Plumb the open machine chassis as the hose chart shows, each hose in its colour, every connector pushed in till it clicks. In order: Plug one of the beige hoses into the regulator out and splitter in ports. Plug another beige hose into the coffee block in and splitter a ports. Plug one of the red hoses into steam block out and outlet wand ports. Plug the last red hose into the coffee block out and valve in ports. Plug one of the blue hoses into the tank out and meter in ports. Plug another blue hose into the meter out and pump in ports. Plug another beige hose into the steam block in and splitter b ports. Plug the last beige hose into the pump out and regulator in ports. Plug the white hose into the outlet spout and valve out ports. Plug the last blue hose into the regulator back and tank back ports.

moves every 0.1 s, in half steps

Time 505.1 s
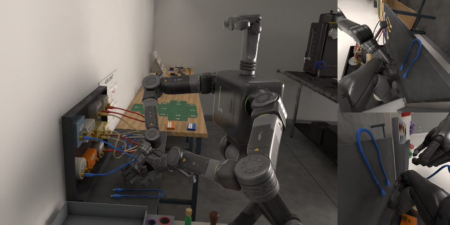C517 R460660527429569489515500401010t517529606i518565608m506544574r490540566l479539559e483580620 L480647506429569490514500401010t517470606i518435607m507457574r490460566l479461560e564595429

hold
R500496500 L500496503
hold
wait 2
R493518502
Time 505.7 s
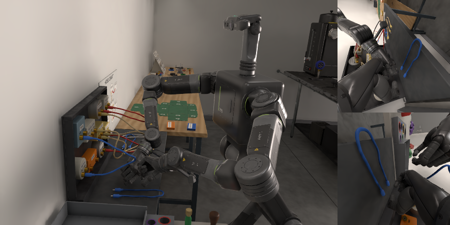C517 R460659527429569489515500401010t517529606i518565608m506544574r490540566l479539559e483580620 L479647506429569490514500401010t517470606i518435607m507457574r490460566l479461560e563595429

R486536502500502500500
R488544503
R493540502500502500500
R499532502500502500500
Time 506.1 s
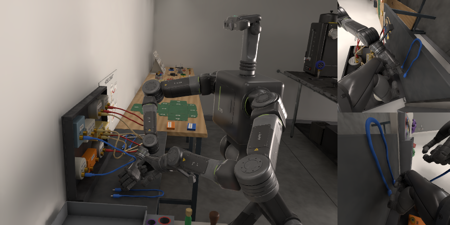C517 R458668527429570490514500401010t517529606i518565608m506544574r490540566l479539559e484587619 L479647506429569490514500401010t517470606i518435607m507457574r490460566l479461560e563595429

R502524501
R503514502e502512497
R503512502e501508496
Re501506498
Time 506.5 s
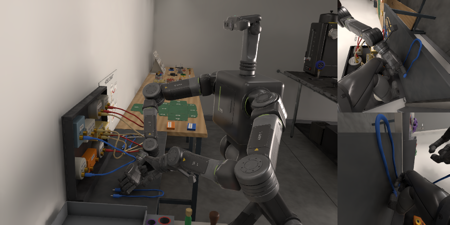C517 R458671527429569491513500401010t517529606i518565607m506544574r490540566l479539559e485590618 L480647507429569490514500401010t517470606i518435607m507457574r490460566l479461560e563595429

hold
hold
hold
Rt501505500i501496500
hold
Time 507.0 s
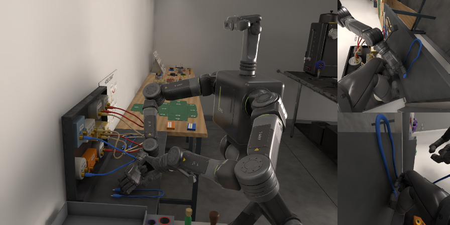C517 R458671527429569490513500401007t517532606i518564607m506544574r490540566l479539559e485590618 L480647507429569490514500401010t517470606i518435607m507457574r490460566l479461560e563595429

Ri501495500
Ri500495500
hold
Rt500501501i500496501
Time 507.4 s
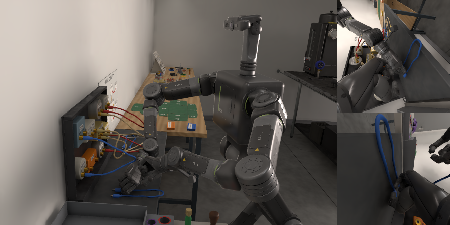C517 R458671526429569490513500401003t517534606i518560607m506544574r490540566l479539559e485590618 L480647506429569490514500401010t517470606i518435607m507457574r490460566l479461560e563595429

Rt500502500i500495500
hold
Rt501503500i501495500
Ri501495500
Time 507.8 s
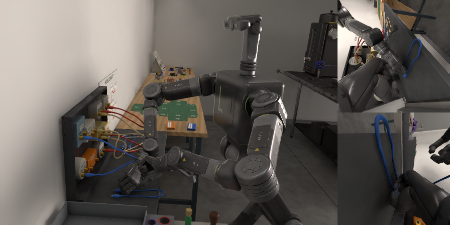C517 R458671526429569490513500401000t517536606i518557608m507544574r490540566l479539559e485590618 L480647506429569490514500401010t517470606i518435607m507457574r490460566l479461560e563595429

Rt501498500i500500501
R500508507t501504497i501495497m500500499r500500499l500500499
Rt502510494i502489494m500500497r500500497l501500497
Rt502515492i503486492
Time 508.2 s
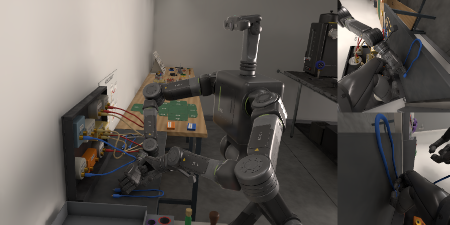C517 R458671526429569490513500401000t518537605i519556607m507544572r490540564l479539558e485590618 L480647506429569490514500401010t517470606i518435607m507457574r490460566l479461560e563595429

R502498511500504500500m500500497r500500497l501501497
R502480521500506500500m500500497r500500497
R501468533500514500500i503485492m500500497l500500498
R499470544500522500500t501511494i502489494m500500497r500500497l500500498e497476520
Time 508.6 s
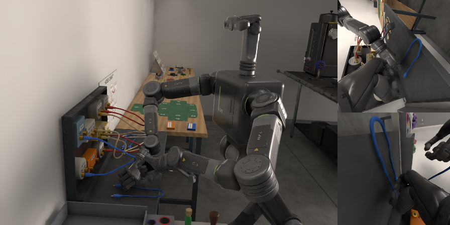C517 R458667531428570495506500400000t518537606i519556608m507544568r490540561l479540555e485588621 L479647507429569490514500401010t517470606i518435607m507457574r490460566l479461560e563595429

R501482548500530500500t501507496i502493496m500500497l500501498 L494502508
R500488550500534500500i502492496m500500497r500501497l500501498 L477508518500498500500
R501494548500534500500m500500497l500501498 L457516531500494500500
R499496552500534500500m500500497r500501498l500501498 L441524543500490500500
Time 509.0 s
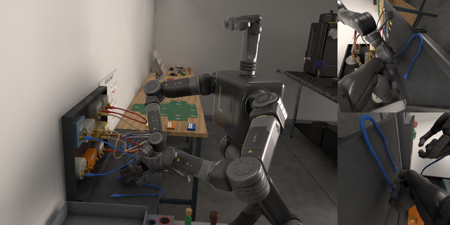C517 R458666542429570512483500401000t518537606i520556608m507544564r490541557l478541552e485587625 L473650510429569489516500401010t517470606i518435607m507457574r490460566l479461560e559598432

R499498552500528500500 L430530548500486500500
R499498552500520500500e505500526 L428536546500484500500
R503500540i500493496m500501499r500502499 L439536539500486500500
R503498520502504501500 L454536528500490500500
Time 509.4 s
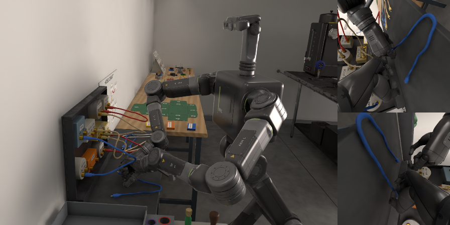C517 R457666551431570520471500404000t518537606i519556608m507545562r490542556l478541551e486588630 L459657519431570482526500403010t517470606i518435607m507457574r490460566l479461560e547608444

L470524513
L489512504
hold
hold
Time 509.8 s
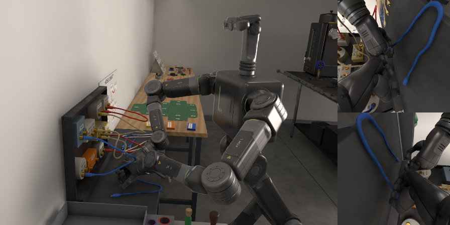C517 R458666551431570521471500404000t517536606i519556608m507545562r490543556l478541551e486588630 L457660520431570481527500404010t517470606i518435607m507457574r490460566l479461560e545611448

hold
L502518494499496502500
L503536490499492502500
R502498501 L504544491500488500500
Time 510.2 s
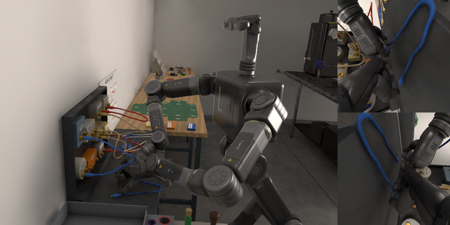C517 R458666551431570521471500404000t517536606i519556608m507545562r490543556l478541551e486588630 L457665519431569478530500405010t517470606i518435607m507457574r490460566l479461560e546614449

L504536495500488500500
L504532498499490502500
L500522500499494502500
L502516501
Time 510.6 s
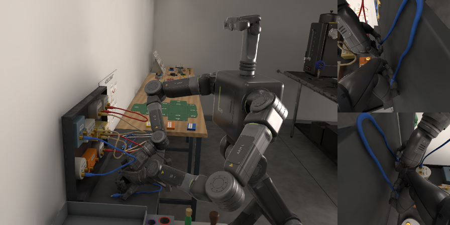C517 R458666551431570521471500404000t517536606i519556608m507545562r490543556l478541551e486588630 L457671518433569474536500407009t517471606i518435607m507457574r490460566l479461560e549620452

L502510501
L503510500i500500501
hold
hold
R500498500 Lt501496501i500504501
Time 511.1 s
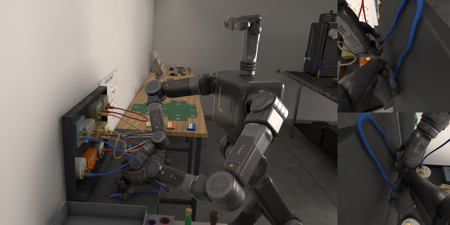C517 R458666551431570521471500404000t517536606i519556608m507545562r490543556l478541551e486588630 L457671518432569474536500407009t517470606i518436607m507457574r490460566l479461560e549621453

hold
Li500504501
Lt501497500i501505500
hold
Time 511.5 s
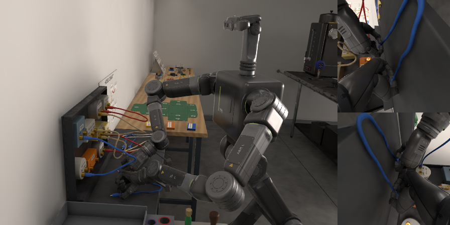C517 R458665551431570521471500404000t517536606i519556608m507545562r490543556l478541551e486588630 L457671519432569474536501407003t517466606i518439608m507457574r490460566l479461560e549621453

Lt501498500i501505500
Lt501498500i501505500
Lt501498500
Lt500498500i500505500
Lt500498500
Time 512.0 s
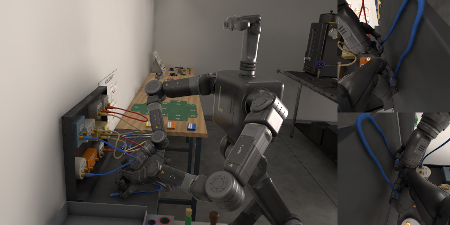C517 R458665551431570521471500404000t517536606i519556608m507545562r490543556l478541551e486588630 L457671519432569474536501407000t517464606i518443607m507457574r490460566l479461560e549621453

Lt501499499i500502499l500500499
Lt502493496i502508496m500500497r500500497l500500497
Lt503487492i503513492l501500497
Lt503486492i503514492m500500497r500500497
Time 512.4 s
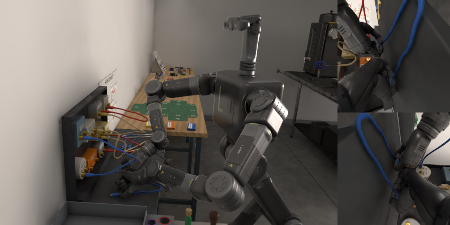C517 R458665551431570521471500404000t517536606i519556608m507545562r490543556l478541551e486588630 L457671519432569474536501407000t517463605i519443607m507457572r490460564l479461558e549621453

L505496494m500500497r500500497l501499497
L506470495t502487492m500500497r500500497
R510492497 L514442491500502500500t502486492i503514492m500500497r500500497l500500498
R528482493 L530424483500506500500t501490495i502511495m500500497r500500497l500500498
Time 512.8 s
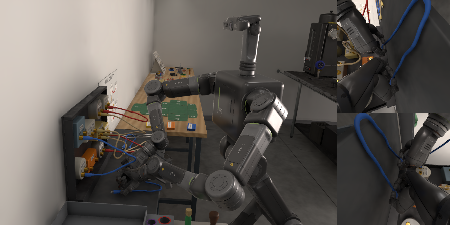C517 R458665551431570521471500404000t517536606i519556608m507545562r490543556l478541551e486588630 L458666517433569474536500407000t518463606i519444607m507457568r490460560l479460555e549618450

R554476485503496500500 L553432469500510500500t500494497i501507497m500500497l500500498e526446437
R581478475508492499500 L572452456500514500500t501493496i502508496m500500497r500499497l500499498e547444430
R580480462514488498500 L579472444500516500500t501491495i502509495m500500497l500499498e562442429
R562476446518486496500 L572478434500518500500t501489494i502510494m500499498
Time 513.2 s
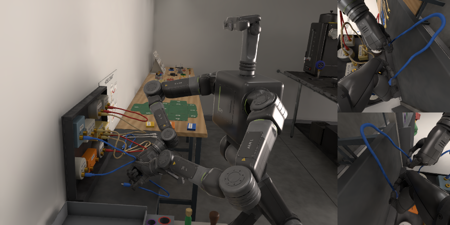C517 R471661546431569521476505403000t517536606i519556608m507545562r490543556l478541551e485588625 L471655509430569480527500404000t518463606i520445608m507456565r490459557l478459552e558607436

R518470439521484495500t501509495i502491495 L552476424501520498500t501488493i501512493m500499498r499499499l500499499
R464468444524484495500t501508496i502493496e484442441 L520472420500520497500t502486492i502513492m500499499r499498499
R437472458520486497500i501492496e488438459 L493472432500516500500t502485491i501514491
R448480476512490497500t501510495i501491495 L479478462500510500500
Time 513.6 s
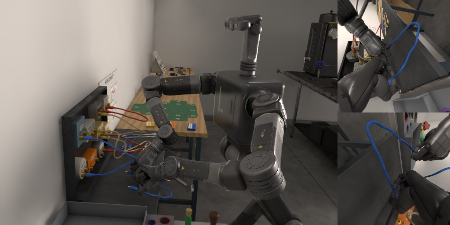C517 R468655535430568524487521403000t518537606i519556608m507545562r490543556l478541551e482578612 L476650494429569490514500401000t517462606i519445607m507455563r490458556l478458551e566589426

R467490491507494498500t501511494i501489494 L476486485500506500500t502487493i502512493
R476492495504494498500i502490494 L478488496498506499500t501492496i501508496r500499499
R476492495503494500500t501508496i501493496 L478488496t501494497i501507497
R478490493504496501500 L478488493500504500500r500499500
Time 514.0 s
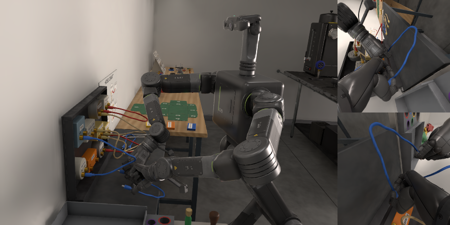C517 R462654533430568524491525404000t518537606i519555608m507545562r490543556l478541551e482575611 L472648492429569492511500401000t517463606i519445608m507455563r490457556l478458551e561580426

R478492493504496501500 L481492496501506498500e466450509
R476492492506496499500e501494498 L478490493500506500500e470458510
R464494495506494499500e500482487 L465486494498506499500e481498509
R451496499507494500500 L452482494498508499500
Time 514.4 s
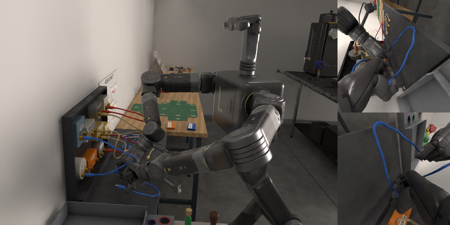C517 R456653531430567525494529405000t518537606i520555608m507545562r490543556l478541551e482572609 L466646490428570494507499400000t517463606i519445608m507455563r490457556l478458551e555574428

R440496500509494502500i500492496 L445480497500510500500
R442498502507494500500 L437480498502510501500
R443496503 L423476500500510500500
R458496503 L423476503500508500500
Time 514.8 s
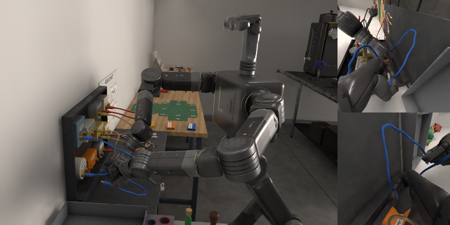C517 R445652530429565525497534406000t518537606i519555608m507545562r490543556l478541551e482569607 L454643489429570499501500400000t517463606i519445608m507455563r490457556l478458551e550583432

R478496503 L432478504e453510533
L458486503e469500522
L483490502499500502500
hold
